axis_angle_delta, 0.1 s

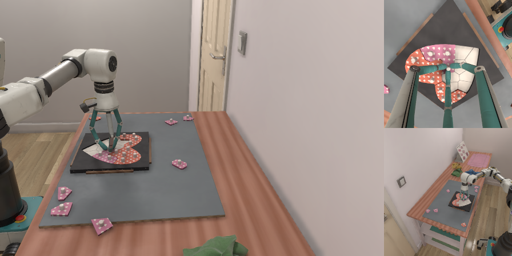R 521 -232 35, 0 1 -100, -32 95 1, 10, tips 0 -10 199, 11 6 199, -10 6 199. Base. Camera 660 -1166 535, 14 90 -42, 99 -13 4

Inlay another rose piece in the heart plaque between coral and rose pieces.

position: -0.1 0.1 1.2; gripper: 1.2; thumb: 0.0 -0.2 0.0; index: 0.1 0.0 0.0; middle: -0.1 0.0 0.0
base: 0.0 0.0 0.0
